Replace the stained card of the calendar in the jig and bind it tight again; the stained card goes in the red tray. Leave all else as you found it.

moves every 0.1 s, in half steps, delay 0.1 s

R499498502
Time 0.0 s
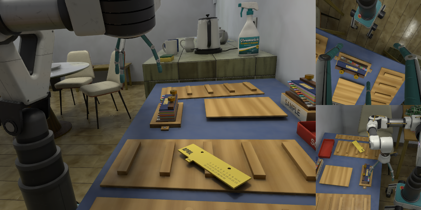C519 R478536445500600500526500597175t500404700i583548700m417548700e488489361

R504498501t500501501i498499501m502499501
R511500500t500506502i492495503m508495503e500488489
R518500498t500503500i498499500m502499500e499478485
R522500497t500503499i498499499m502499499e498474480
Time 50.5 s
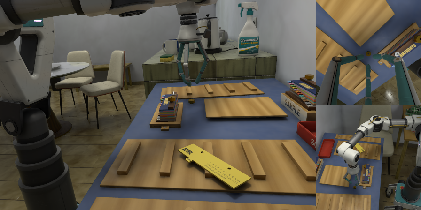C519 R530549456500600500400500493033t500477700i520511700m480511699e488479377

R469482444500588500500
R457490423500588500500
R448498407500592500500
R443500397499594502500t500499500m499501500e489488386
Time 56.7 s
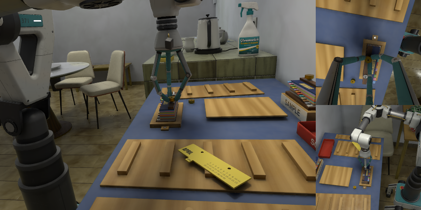C519 R509553419500600501413499550017t500484698i515506699m492510697e482478334

hold
R498500499498494499500i486487494m505489497
R498500499498454499500t500512496m504490497
R498498499498410499500i488488494m503490497
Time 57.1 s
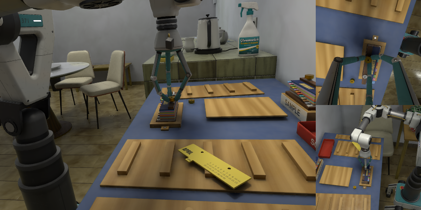C519 R509553419500600500412500547017t500484699i514507698m491509698e482478334

R500498500500378500500t500511497i489488495m504491498
R502498501500366500500i491487495m505493498
R501498503500364500500m505494498
R499498504500362500500i492488496m504494498
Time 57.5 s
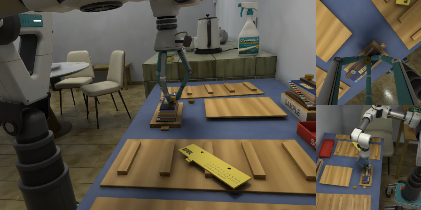C519 R509553419500600500403500478017t500483699i512507698m489508698e482480334

R499500504500362500500e499504497
R499500504500362500500t500510497i494490497m501495499
R499500504500362500500t500508498i496492498m499496500
R499500504500362500500m499496500
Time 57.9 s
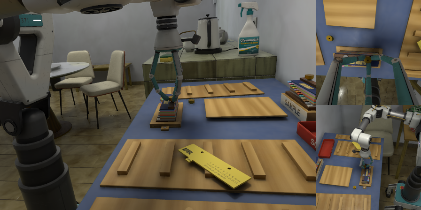C519 R509553419500600500451500413018t500483699i512508698m488508698e482480334

R499498504500362500500t500510497i495491497m501496499
R497498503500362500500t500511496i493490496m504496498
R497498503500362500500t500512496i492489496m506495497
R497498501500362500500t500508498i495491497m502497499
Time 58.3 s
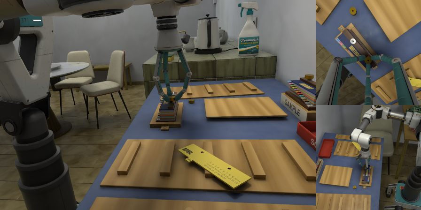C519 R509553419500600500533500405018t500484698i513508698m487507699e482481334

R499498502500362500500t500507498
R499498502500362500500m502497499
R499498502500362500500t500509497
R497498501500362500500
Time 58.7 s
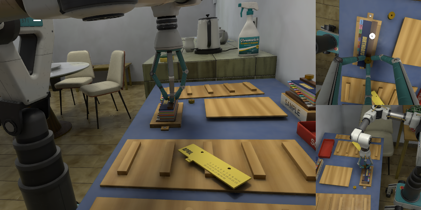C519 R509553419500600500592500461019t500484699i513508698m486507699e482483334

R497498501500362500500
R499498502500362500500t500506498i496493498m502498499
R499498504500362500500t500502500i499498500m501499500
R499498504500370500500t500499500i501500500m499500500
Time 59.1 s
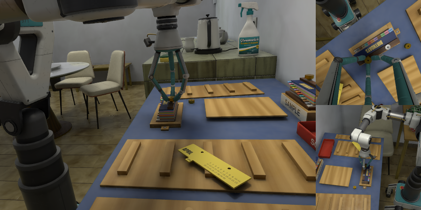C519 R509553419500600500591500543019t500483698i513508698m486507699e482484334

R499498502500408500500t500499500i501500500m499501500
R499498502t500498500i502500500m498501500
Ri502501500m498501500
hold
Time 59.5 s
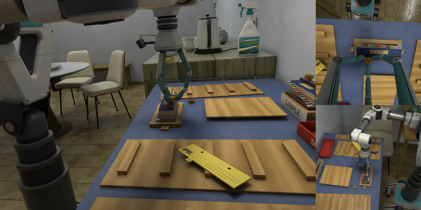C519 R509553419499600500559500581024t500481699i515509699m484508699e482484334

hold
R497498501499548497500e499492497
R497498501498598499500
R499498502500634500500i501500500m499501500
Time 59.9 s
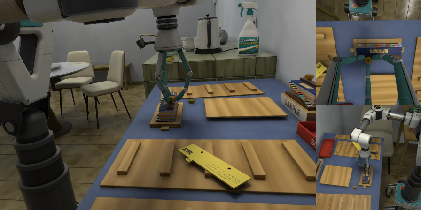C519 R509553419500600500570500572025t500480699i516510699m483508699e482484334

R499498504500646500500t500499500i502500500m499502500
R499498502500648500500m499502500
R497498503500648500500t500499500
R497498501500648500500i501501500
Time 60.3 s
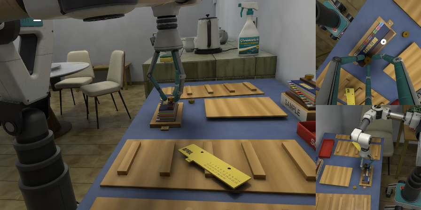C519 R509552419500600500600500493028t500480699i517510699m482510699e482483334

R499500502500648500500t500499501
R499498502500646500500i501500501m499500501e499490497
R499498502500646500500
R499498502498646499500
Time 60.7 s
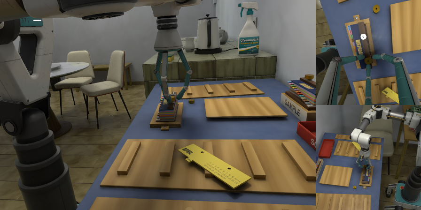C519 R509553419499600500557501418030t500478700i519511699m481511700e482482334

R499498504500648500500
R499498504500648500500
R497498503500648500500
R497498501498648499500
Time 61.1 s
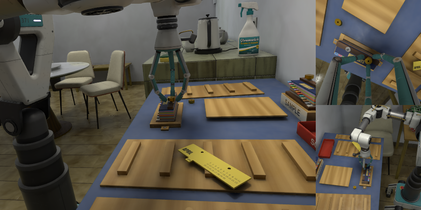C519 R509553419500600500471500404031t500478700i519511700m481510700e482481334

R497498501498648499500
R499498502500648500500
R499498502500646500500
R499498502500646500500
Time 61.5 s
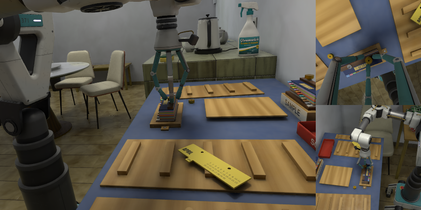C519 R509552419500600500407500463031t500478700i519511700m481510700e482480334

R499498502500648500500e498486499
R499498504500648500500
R499498502500648500500
R497498501500648500500
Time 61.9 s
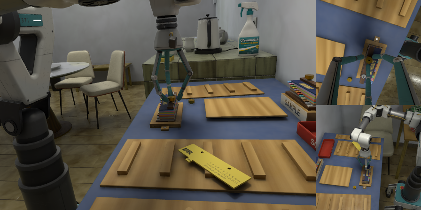C519 R509552419500600500413500550031t500478700i519511700m481510700e482477334

R499498502500648500500t500504500i497498500m504498500
R499498504500646500500t500506500i495497500m505497500
R499498504500638500500t500506500i495497500m506497500
R499498502500598500500t500501499i499499499m502499499
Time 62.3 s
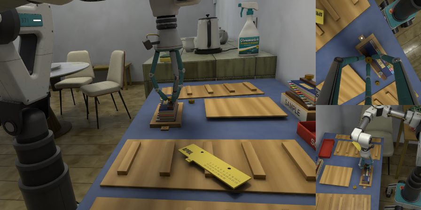C519 R509552419500600500484500599023t500483700i516509700m485508700e482476334

Rt500505498i493497498m506497498
Rt500508497i488495495m511493495
Ri489495496m509494496
hold
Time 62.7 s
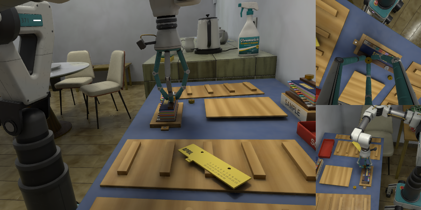C519 R509552419500600500516500599019t500485699i515507699m487508699e482475334

R497498503500492500500i491495497
R497498503500452500500m508494497
R497498503500404500500
R499498502500370500500
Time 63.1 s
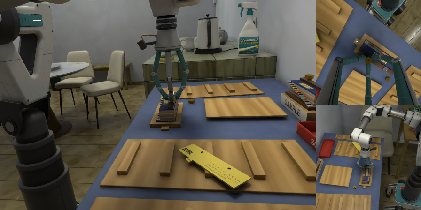C519 R509552419500600500500500600019t500485699i514508699m486507699e482475334

R499498502498356499500i492494497m510496497
R499496502498352499500
R499496504498352499500m511496496
R499498502500352500500t500508497i491493496m513495495
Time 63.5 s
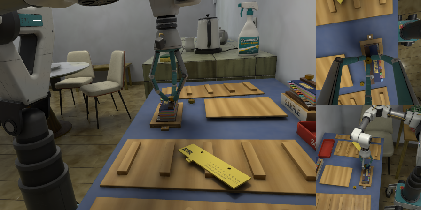C519 R509552419500600500424500565019t500485699i514508699m486507699e482477334

R499498502500352500500t500507498i492493497m511496496
R497498501500352500500i493494497m510496497
R497496503500352500500t500507498i491493496m512495496
R497498503500354500500i491494497m511495497e500500500
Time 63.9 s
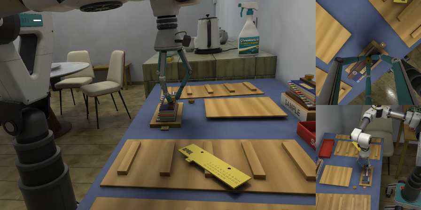C519 R509552419500600500402500482019t500485699i514507699m486508699e482479334

R499498502500354500500
R499498502500352500500
R499498502501352498500t500506498i492496497m510496496
R497498501501352498500
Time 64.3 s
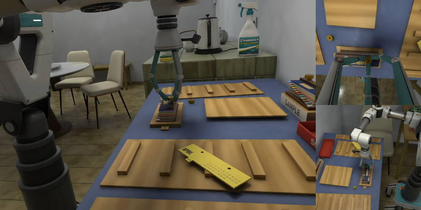C519 R509552419499600500453500412018t500485699i514507699m486508699e482480334

R497498501500352500500
R497498501498352499500
R499498504500352500500
R499496502500352500500
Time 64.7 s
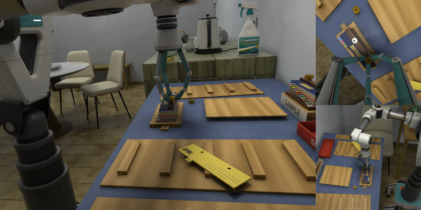C519 R509552419500600500540500408018t500485699i514507699m486508699e482481334

R499496502500352500500i491495497m511495496
R499498502500354500500t500508498i490494497m513494496
R497498501500354500500t500507498i491495497m511495496
R497498501500352500500t500506498i492496497
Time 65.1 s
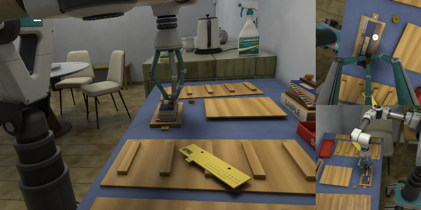C519 R509552419500600500596500473018t500485699i514507699m486508699e482482334

R499498502500352500500t500505499i493496498m509497498
R499498504500352500500t500502499i498499499m503499499
R499498504500360500500t500499500i501500500m499500500
R499498504500402500500t500499500m499501500
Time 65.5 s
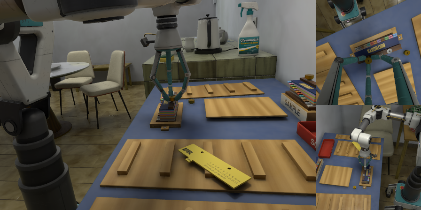C519 R509552419500600500581500559020t500485699i514507699m485508699e482484334

R499498502500450500500t500498500i502501500m499501500
Rt500498500i503502500m499501500
Rt500498500i503502500m498502500
Rt500498500m499501500
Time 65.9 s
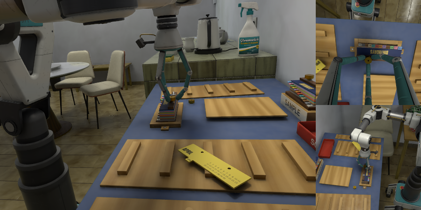C519 R509552419500600500558500581025t500482699i517508699m483509700e482484334

R497498503498508499500i501501500m499501500
R497498503498550499500t500498500i501501500
R499498504500598500500
R499498502500632500500e499492497
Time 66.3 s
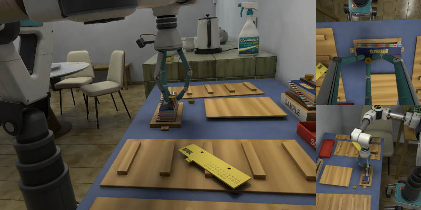C519 R509552419500600500571500571029t500479699i519510699m482511700e483484334

R499498502500642500500i500501501
R499498502500646500500
R499498504500646500500i500501500
R499498502500648500500m499500500
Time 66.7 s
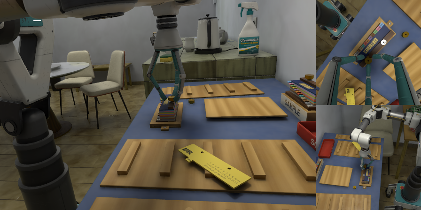C519 R509552419500600500600500493030t500479699i519511700m482511700e482482334

R497498501500648500500
R497498501498648499500
R497498501498648499500
R499498502500648500500
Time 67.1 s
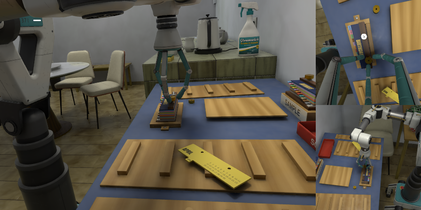C519 R509552419500600500557500417031t500479699i519511699m481511700e482482334

R499498502500648500500
R499498502500646500500e499490497
R499498502500646500500
R499498504500646500500
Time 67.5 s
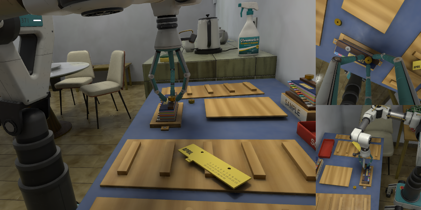C519 R509552419500600500471500404031t500479699i519511699m481511700e482481334

R497500503500648500500
R497498501498648499500
R499498502498648499500
R499498502500648500500
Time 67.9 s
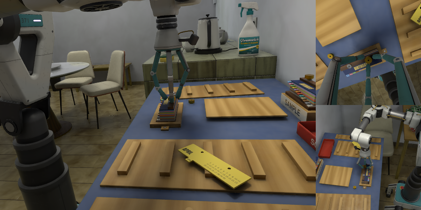C519 R509552419500600500407500463031t500479699i519511699m481511700e482479334

R499498502500648500500
R499498502500648500500
R499498504500646500500
R499498504500646500500e498488499
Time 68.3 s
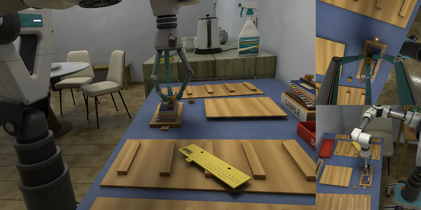C519 R509552419500600500413500550031t500479699i519511699m481511700e482478334

R497498503500648500500t500502501i498499500m503499500
R497498501500648500500t500504501i496498500m505498500
R497498501500640500500t500504500i496498500m505498500
R499500502500598500500t500506500i496498500m505497500
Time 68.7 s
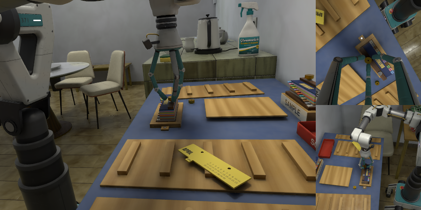C519 R509552419500600500484500599024t500482700i516510699m484509700e482476334

Rt500501500i496498500
R499498504500516500500t500503499i497498499m504497498
Rt500507497i492495497m509494496
Rt500512496i487493495m513492495
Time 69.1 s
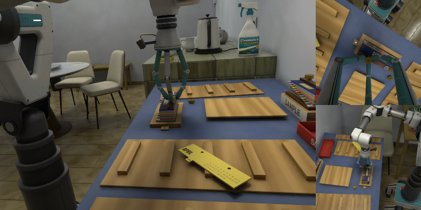C519 R509552419500600500517500599020t500483700i515508700m487508700e482475334

R499498502500492500500i486494495m513492495
R499498502500450500500m513491495
R499498502500402500500
R497498501500368500500i488493495
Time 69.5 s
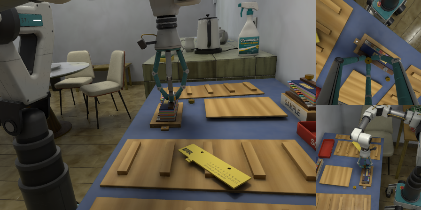C519 R509552419500600500501500600018t500485699i513508699m486508699e482475334

R499498502500356500500m514493495
R499498504498354499500
R499498504498352499500
R497498503500352500500
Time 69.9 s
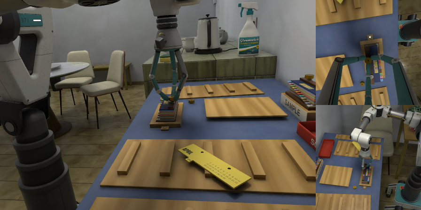C519 R509552419500600500424500566018t500485699i513508699m486508699e482478334

R499498502500352500500
R499498502500352500500
R499496502500352500500
R497496501500352500500e500500500
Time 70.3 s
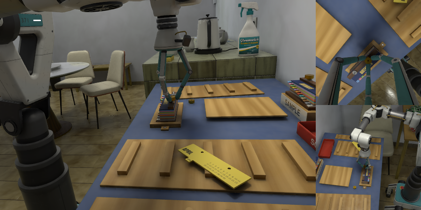C519 R509552419500600500402500482018t500485699i513508699m486508699e482479334

R497498501501354498500
R497498501501354498500
R497498501500352500500
R499498502498352499500
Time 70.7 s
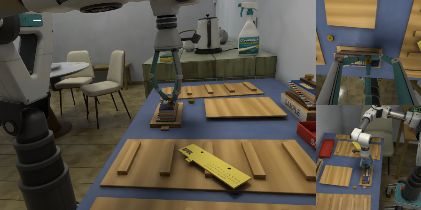C519 R509552419500600500453500412018t500485699i513508699m486508699e482480334

R499498504500352500500
R499498504500352500500i489493496m515493495
R497498503500352500500
R497498501500352500500
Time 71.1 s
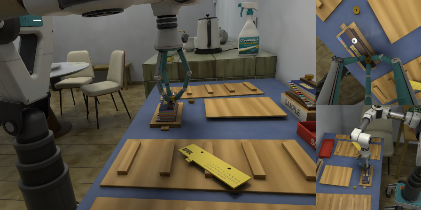C519 R509552419500600500540500408018t500485699i513508699m486508699e482481334

R497498501500352500500
R499498502500354500500
R499498502500354500500
R499498502500352500500
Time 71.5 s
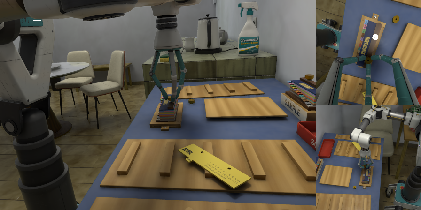C519 R509552419500600500596500473018t500485699i513508699m487508699e482483334

R499498502500352500500t500507498i491495497m511494496
R499498502500352500500t500502499i497498499m504498499
R499498502500360500500t500499500i501500500m499500500
R499498502500402500500t500499500i501501500m499501500
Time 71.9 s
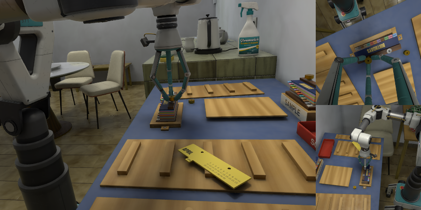C519 R509552419500600500581500559019t500484699i514508699m486508700e482484334

R499498502500450500500t500499500i502501500m499501500
Rt500498500i502501500m499502500
Rt500496500i503502500m497502500
R497498503i502501500
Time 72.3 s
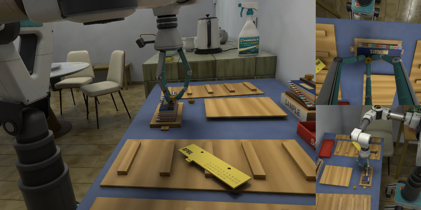C519 R509552419500600500558500581024t500481699i516509699m484510700e482484334

R497498503500508500500i502501500m498501500
R497498503500550500500
R499498502500598500500e499492497
R499498502498632499500
